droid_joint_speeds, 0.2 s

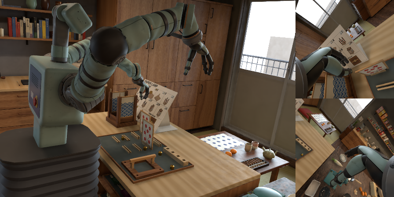R joints 36 129 -9 104 145 -82 41, 379 -408 525, 0 0 -100, 100 0 0, 81, tips 13 -10 103, 18 89 104, 3 89 105. L joints 104 60 -107 99 84 -69 107, 573 226 242, 0 3 -100, -96 -28 0, 17, tips 13 -25 104, 18 -54 105, 4 -55 105. Torso joints 305. Base. Camera -251 -1069 664, 53 80 -27, 84 -53 8

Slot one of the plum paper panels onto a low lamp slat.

[0.00, 0.00, 0.00, 0.00, 0.00, 0.00, 0.00, 0.00, 0.000, 0.000, 0.000, 0.000, 0.000, 0.000, 0.000, 0.000, 0.000, -0.40, -0.12, 0.16, -0.04, -0.64, 0.72, -0.71, 0.79, 0.000, 0.000, 0.000, 0.000, 0.000, 0.000, 0.000, 0.000, 0.000, 0.000, 0.000, 0.000, 0.00]
